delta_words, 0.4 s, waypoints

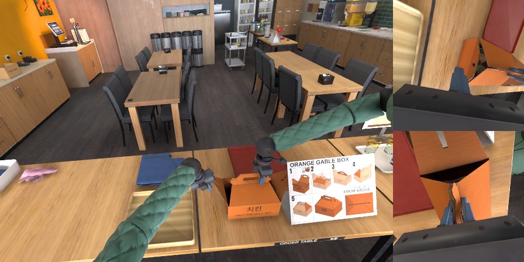R 270 772 707, 0 100 0, 6 0 -100, 17. L 16 760 665, 36 89 28, 91 -40 9, 0. Base. Camera 930, -3 55 84, 100 6 0

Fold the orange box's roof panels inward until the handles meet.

R down 2 away 1 tipaway 0 close 17 L right 1 down 1 away 1 tipaway 0 B500500500
